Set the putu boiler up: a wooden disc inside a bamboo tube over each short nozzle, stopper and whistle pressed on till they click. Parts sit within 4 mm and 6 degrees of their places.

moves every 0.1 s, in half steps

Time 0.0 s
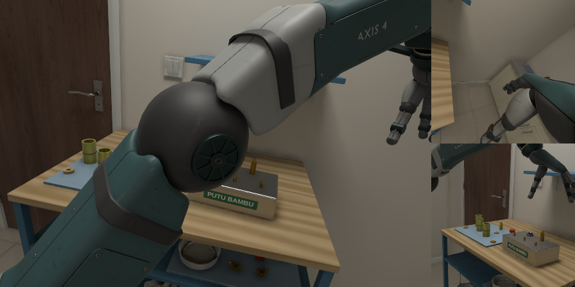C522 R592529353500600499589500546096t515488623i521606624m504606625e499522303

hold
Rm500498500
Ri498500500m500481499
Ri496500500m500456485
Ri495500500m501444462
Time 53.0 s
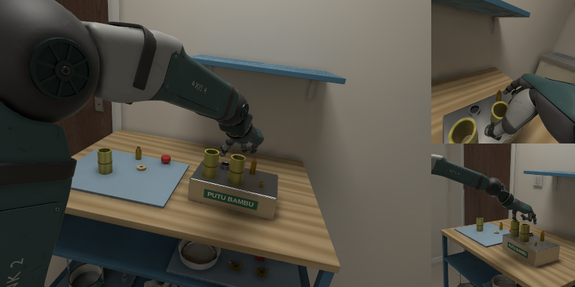C522 R526572413479584550592499538053t515502624i515596625m506543574e466509300

R434498534498484499500t501512484i500488488
R415498541498480499500i501488484
R405500546498478499500t500504496i500496497
R400508550498478499500t499504499i500496499m500500498
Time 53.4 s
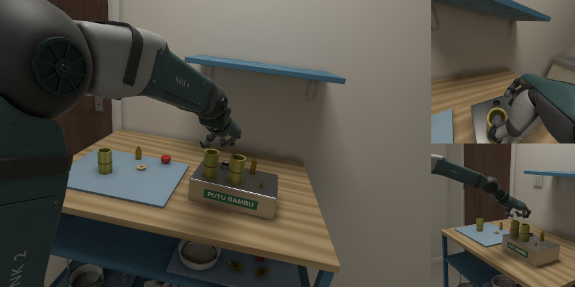C522 R508572421473585546586499551031t516515609i516578611m506543574e464509301

R398520548497478500500t500501499i500499498m501500500
R401532545497478500500t500504498i500496497m500500499
R403540542498478499500t500507498i501493497m500500497
R403548539498478499500t500500498i500502497m500500501
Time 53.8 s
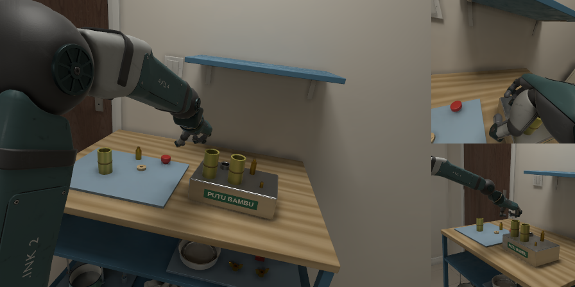C522 R488578431467586539576500564025t516519609i516575610m506543573e462510307

R404552538498480499500t500499500i500502500m500500501
R407554538498480499500t501497498i500503498m500500502
R408556536498480499500m500500501
R411558536498482499500t500500499
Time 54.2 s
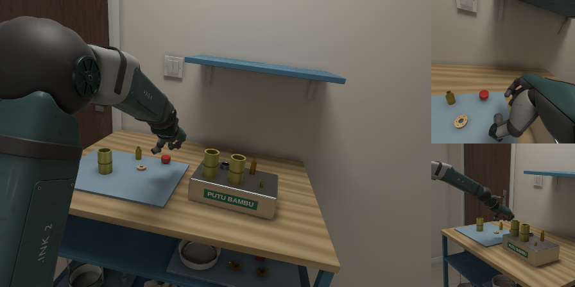C522 R468590438463587533566500575027t517518607i516576608m506543574e459514316

R419556532498484499500
R436552528500488500500
R454544522500492500500
R473532514
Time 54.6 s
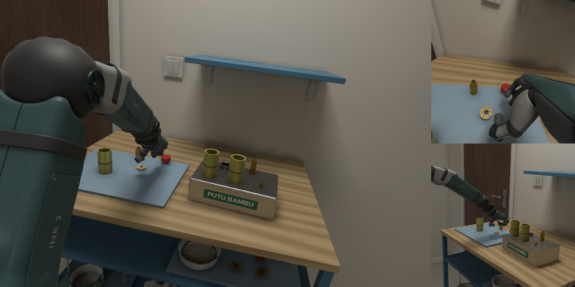C522 R455600443461588529559500581027t516518607i516576607m506543574e456518325

R486520507500498500500
R493508502
hold
hold
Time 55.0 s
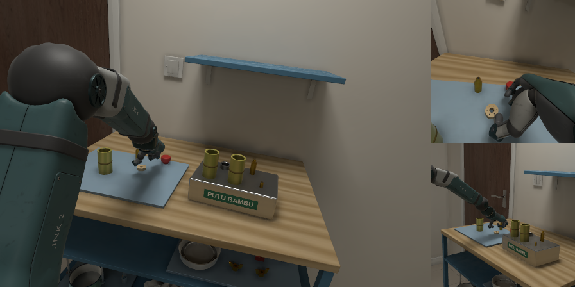C522 R452604445460588528557500582027t516518607i516576607m506543574e456519326

hold
R499506502500500500500
R493514505
R490526510500498500500
R485534511
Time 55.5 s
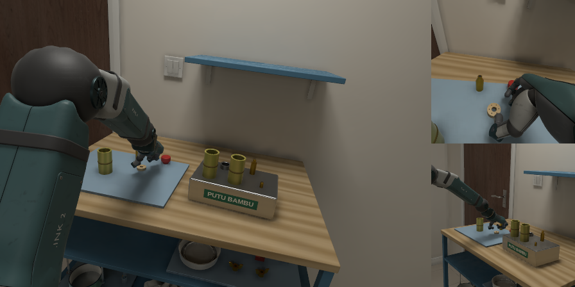C522 R451606446460587528557500582027t516518607i516576607m506543574e456521328

R485534511500498500500
R488526508500498500500
R491518505
R493512502
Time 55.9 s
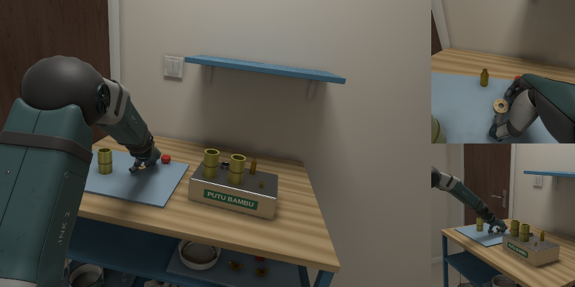C522 R448613448460587527556500583027t516518607i516576607m506543574e455523332

R497506500
hold
hold
R500500500t501505499i500495500
hold
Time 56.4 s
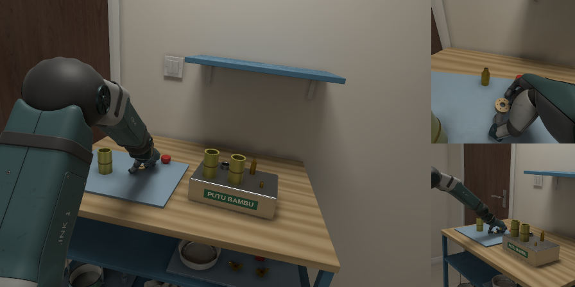C522 R448614448459587527556500583025t516519607i516575607m506543574e455524333

Rt501504500
Ri500495500
Rt500501500i500495500
Rt500498500i501495500
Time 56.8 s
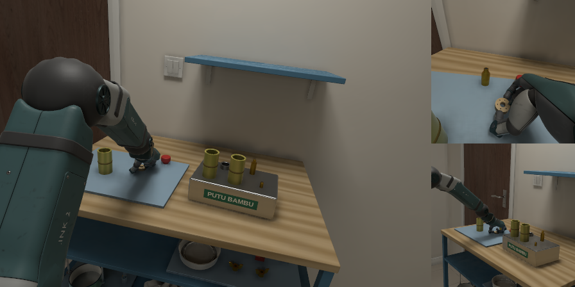C522 R448614448459587527556500583019t517523607i517570607m506543574e455524333

Rt499496500i500495500
Rt500501500i500499500
Rt500505499i500497499m500500497
Rt501509498i501496497
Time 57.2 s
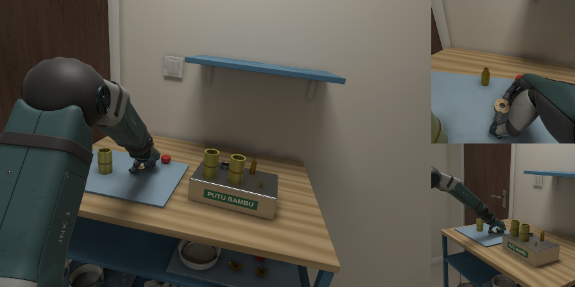C522 R448614448459587527556500583017t517522607i517566608m506543574e455524333

R500494500i501495497m500500497
R500486500t500507498i501492497m500500497
R504468498t500507498m500500497
R510448498m500500497
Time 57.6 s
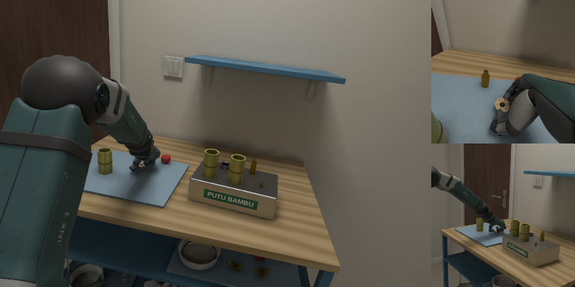C522 R448610448460587527556500583015t517524607i517567608m506543570e455523331

R524432493500504500500m500500497
R541422487500506500500
R559420479500510500500m500500497
R568426471500512500500
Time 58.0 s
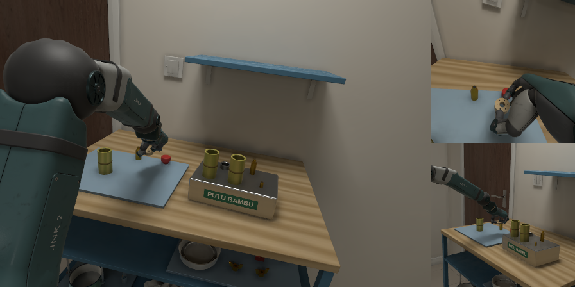C522 R456595445461587529560500580015t517525607i517567608m506543566e457517323

R575434466500514500500m500500497
R580440459500514500500
R582448456500516500500
R585454453500516500500m500501499
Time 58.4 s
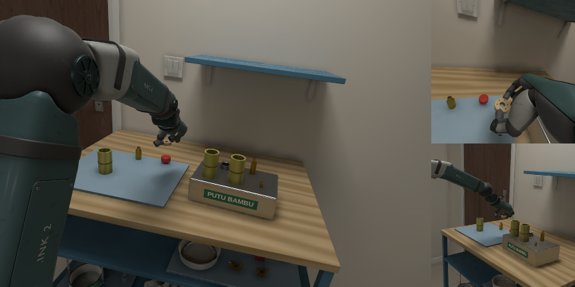C522 R473581437464587533568500573015t517525607i517567608m506543564e460512313

R587460450498516499500
R587464447498518499500
R588468446500518500500
R591472445500520500500
